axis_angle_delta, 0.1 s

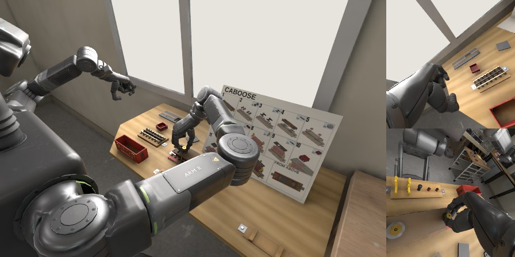R 463 -13 75, 0 0 -100, -77 64 0, 10, tips 16 35 124, 24 59 125, 6 59 125, -10 40 62, -21 39 56. L 449 327 197, 0 0 -100, -100 0 0, 23, tips 17 -20 106, 17 -74 107, 6 -44 74, -10 -40 66, -21 -39 59. Base. Camera 26 -451 586, 62 55 -56, 65 -76 -3

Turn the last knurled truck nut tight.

right position: 0.0 -0.1 0.0; rotation: 0.00 0.00 -1.00 26.5; gripper: 0.0; thumb: 0.0 1.1 -0.3; index: -0.1 -0.5 -0.1; middle: 0.0 -0.5 -0.2; ring: 0.0 0.0 -0.3; little: 0.1 0.0 -0.2
left position: 0.0 0.0 0.0; gripper: 2.4; thumb: 0.0 0.1 0.0; index: 0.0 0.0 0.0; middle: 0.0 0.0 0.0; ring: 0.0 0.0 -0.1; little: 0.0 0.0 0.0
base: 0.0 0.0 0.0
